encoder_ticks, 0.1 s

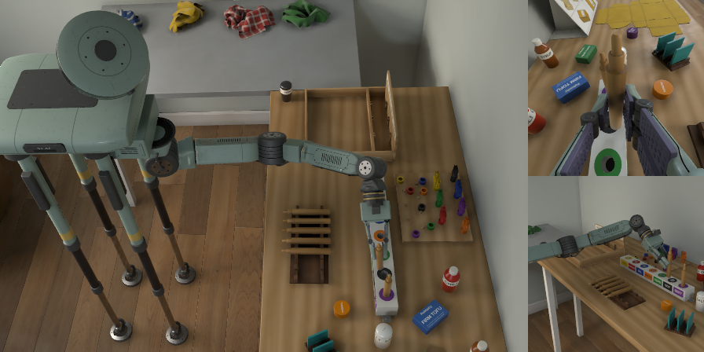R joints -11 84 61 52 72 71 57, 902 -334 148, 7 -82 -57, -99 -1 -10, 19. Torso joints 613. Base. Camera 718 -1300 1680, -8 63 -77, 100 4 -7
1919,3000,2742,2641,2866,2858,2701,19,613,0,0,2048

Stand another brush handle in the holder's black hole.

1921,2982,2728,2631,2856,2817,2660,11,613,0,0,2048
